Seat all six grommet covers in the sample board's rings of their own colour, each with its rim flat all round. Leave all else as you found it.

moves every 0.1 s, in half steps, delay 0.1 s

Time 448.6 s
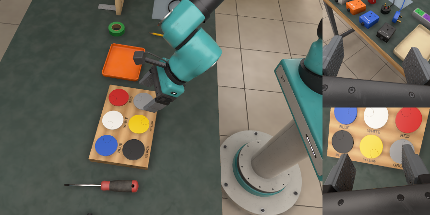C560 R502647347442580489482500598074 L587636232423531444440497580094

R527490507
hold
R500500498
hold
hold
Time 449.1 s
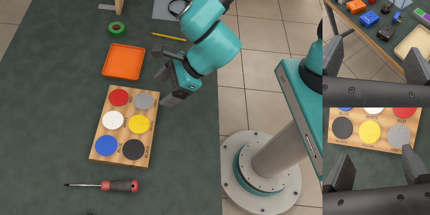C560 R510644349442581489482500598074 L587636232423531444440497580094

hold
hold
hold
hold
hold
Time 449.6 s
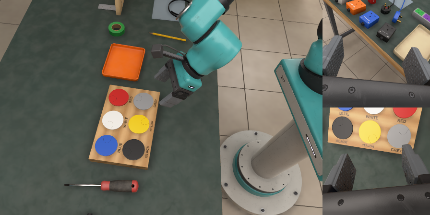C560 R510644349442581489482500598074 L587636232423531444440497580094

hold
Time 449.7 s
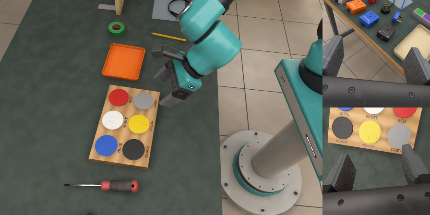C560 R510644349442581489482500598074 L587636232423531444440497580094

hold
hold
hold
hold
hold
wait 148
done
